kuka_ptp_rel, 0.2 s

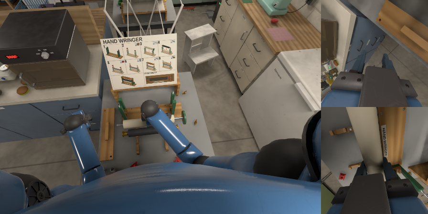R joints -36 3 104 -5 -100 -55, 417 6 167, 16 1 -99, 99 0 16, 47. L joints 22 -6 106 0 -66 -91, 490 384 153, 51 21 -84, -78 -29 -55, 49. Torso joints 823. Base. Head -7 62. Camera 96 -7 930, 47 -6 -88, -12 -99 0

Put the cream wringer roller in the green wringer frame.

R: PTP_REL {A1 0.78, A2 2.62, A3 2.07, A4 -3.76, A5 0.68, A6 -2.18}
R: GRIP(37.6)
L: PTP_REL {A1 -0.02, A2 0.13, A3 -0.19, A4 -0.02, A5 0.02, A6 0.02}
